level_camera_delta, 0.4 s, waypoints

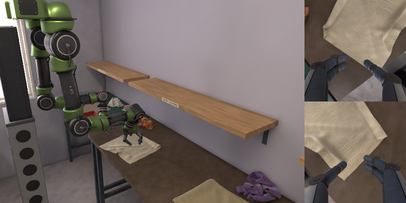R -108 727 1313, 21 93 29, 96 -25 10, 40, tips 0 -29 146, 12 28 147, -12 28 147. L -287 727 1485, 29 94 16, -25 24 -94, 40, tips 0 29 146, 12 -28 146, -12 -28 147. Base. Camera 1607, 0 33 94, 100 0 0

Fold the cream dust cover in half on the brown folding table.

R513500527493445477501t500500500i500500500m500500500 L518500526523540503501t500500500i500500500m500500500 B500500500
